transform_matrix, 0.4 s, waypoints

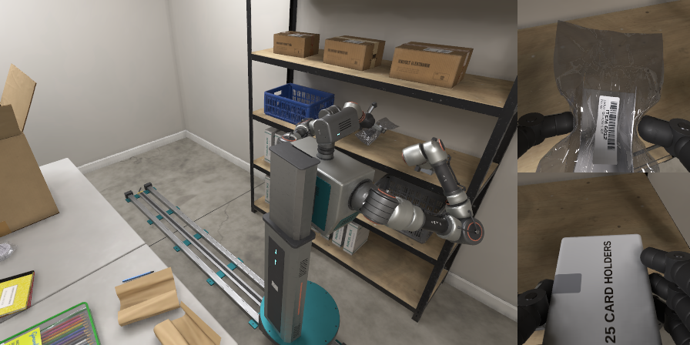R 544 -175 1100, 88 9 -47, 11 -99 1, 71, tips 0 -46 145, 23 38 146, 0 42 147, -23 42 147. L 588 150 1135, 84 -14 -53, -20 -98 -5, 46, tips 0 35 130, 23 -101 130, 0 -28 131, -23 -102 130. Base. Camera -760 -734 1803, 47 70 -53, 83 -56 -1
right matrix: 0.468 0.107 0.877 0.544 0.056 -0.994 0.092 -0.175 0.882 0.006 -0.472 1.100; gripper: 0.071; thumb: 0.000 -0.046 0.145; index: 0.023 0.038 0.146; middle: 0.000 0.042 0.147; ring: -0.023 0.042 0.147
left matrix: 0.509 -0.198 0.838 0.588 -0.150 -0.979 -0.140 0.150 0.848 -0.054 -0.528 1.135; gripper: 0.046; thumb: 0.000 0.035 0.130; index: 0.023 -0.101 0.130; middle: 0.000 -0.028 0.131; ring: -0.023 -0.102 0.130
base: 0.000 0.000 0.000

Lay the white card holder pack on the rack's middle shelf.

right matrix: 0.467 0.107 0.878 0.543 0.055 -0.994 0.092 -0.175 0.883 0.006 -0.470 1.101; gripper: 0.056; thumb: 0.000 -0.038 0.144; index: 0.023 0.037 0.146; middle: 0.000 0.036 0.146; ring: -0.023 0.036 0.146
left matrix: 0.509 -0.198 0.838 0.587 -0.150 -0.979 -0.140 0.150 0.848 -0.054 -0.528 1.136; gripper: 0.043; thumb: 0.000 0.033 0.130; index: 0.023 -0.101 0.131; middle: 0.000 -0.027 0.130
base: 0.004 -0.021 0.112
